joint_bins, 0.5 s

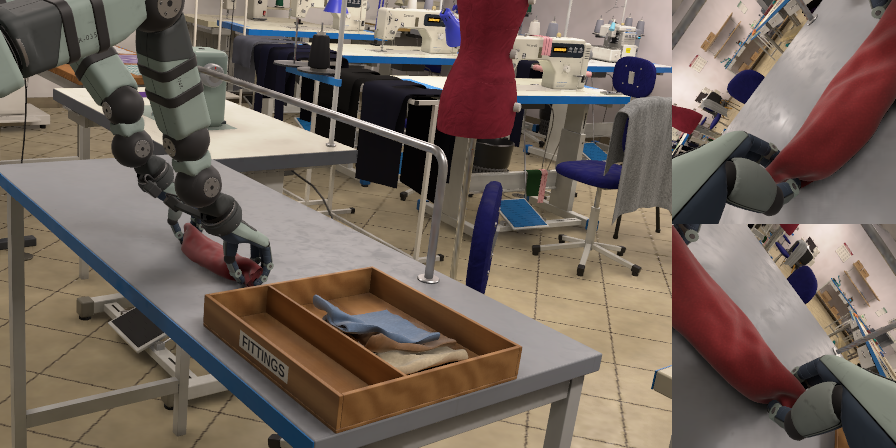R joints 115 -9 11 98 12 22 9, 555 -108 831, 2 0 -100, 100 4 2, 3, tips 14 36 101, 18 49 104, 3 52 104, -11 50 103. L joints 106 12 36 96 31 26 -12, 557 102 830, 2 -1 -100, -100 4 -2, 3, tips 14 -36 101, 18 -49 104, 3 -53 104, -11 -50 102. Torso joints 749. Base. Camera -150 -1242 1354, 59 75 -30, 80 -59 9

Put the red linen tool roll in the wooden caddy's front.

127 128 128 126 128 127 128 24 127 123 130 128 129 129 128 128 128 128 126 128 127 128 128 127 127 127 127 27 127 133 130 128 126 129 128 127 129 128 129 128 128 128 128 128
